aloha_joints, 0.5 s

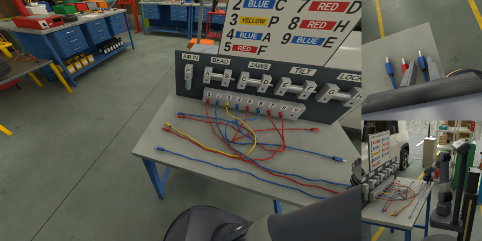R joints 48 17 108 -44 36 75, 282 -377 17, -2 -58 -81, -100 2 1, 27. Torso joints 325. Base. Camera 17 176 531, 66 20 -73, 29 -96 0
[0.831, 0.296, 1.889, -0.762, 0.627, 1.312, 0.24, 0.325, 0.000, 0.000, 0.000]

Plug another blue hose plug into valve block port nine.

[0.834, 0.299, 1.885, -0.750, 0.629, 1.298, 0.02, 0.325, 0.000, 0.000, 0.000]
